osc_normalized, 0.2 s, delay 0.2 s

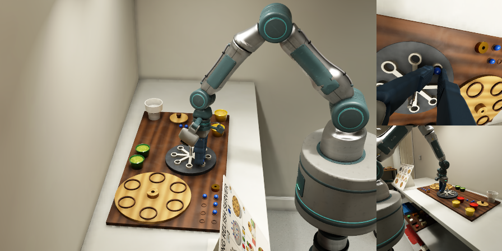R 550 26 917, 3 20 -98, 16 97 20, 14. Base. Camera 414 1546 2026, 10 -84 -53, -99 -11 0

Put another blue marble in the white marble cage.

[0.000, 0.000, 0.000, 0.000, 0.000, 0.000, 0.46, 0.000, 0.000, 0.000]
